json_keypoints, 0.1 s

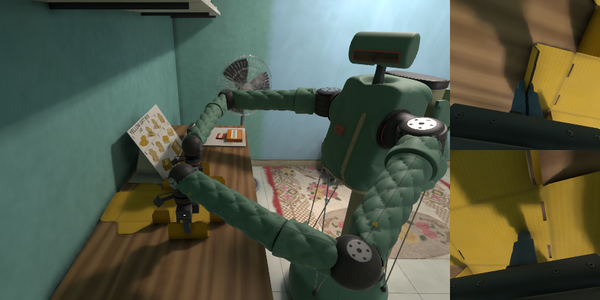R 792 -136 16, 5 21 -98, -25 -94 -21, 0. L 862 119 48, -1 -1 -100, -26 -97 1, 2. Base. Camera 939 815 689, -26 -86 -44, -96 29 0
{"right": {"points": [785.7, -161.3, 132.9, 794.6, -127.0, 17.8, 789.5, -145.9, 13.5]}, "left": {"points": [863.2, 120.1, 168.3, 859.0, 108.7, 48.5, 864.8, 130.0, 48.3]}, "base": [0.0, 0.0, 0.000]}

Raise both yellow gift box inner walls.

{"right": {"points": [785.6, -160.6, 129.4, 794.3, -126.5, 14.2, 789.3, -145.4, 9.9]}, "left": {"points": [861.7, 112.5, 196.1, 858.0, 102.6, 76.2, 863.2, 121.9, 76.1]}}
